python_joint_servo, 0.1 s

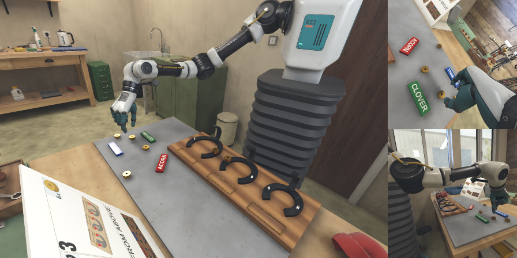R joints 22 43 70 59 -66 -32, 506 -515 72, 0 1 -100, 96 27 0, 23, tips 15 20 124, 16 72 125, 7 44 74, -10 41 66, -21 39 60. Torso joints 442. Base. Camera 910 48 447, -73 -46 -50, -55 83 5
arm.servo_j([0.391, 0.756, 1.230, 1.026, -1.146, -0.561])
arm.gripper.move(0.023)
arm.move_thumb(0.015, 0.020, 0.124)
arm.move_index(0.016, 0.072, 0.125)
arm.move_middle(0.007, 0.044, 0.074)
arm.move_ring(-0.010, 0.041, 0.066)
arm.move_little(-0.021, 0.039, 0.060)
torso.move(0.442)
base.move(0.000, 0.000, 0.000)

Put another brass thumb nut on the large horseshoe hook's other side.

arm.servo_j([0.391, 0.751, 1.221, 1.021, -1.139, -0.568])
arm.move_thumb(0.015, 0.021, 0.124)
arm.move_index(0.016, 0.073, 0.125)
arm.move_middle(0.007, 0.043, 0.073)
arm.move_ring(-0.010, 0.041, 0.065)
arm.move_little(-0.022, 0.039, 0.059)
